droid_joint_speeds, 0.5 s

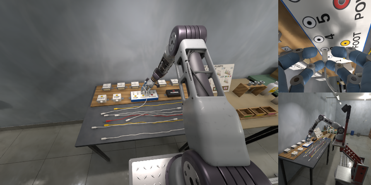R joints 5 60 86 -129 -42 -31, 881 72 79, 13 51 -85, -96 26 2, 22, tips 18 -19 131, 18 19 130, -18 9 145, -18 -8 145. Torso joints 517. Base. Head -6 45. Camera 231 182 692, 71 -7 -70, -10 -100 0

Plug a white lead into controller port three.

[0.00, 0.06, -0.02, 0.05, 0.02, -0.06, 0.82, 0.000, 0.000, 0.000, 0.000, 0.000, 0.000, 0.000, 0.000, 0.000, 0.000, 0.000, 0.000, 0.000, 0.000, 0.000, 0.000, 0.00, 0.00]
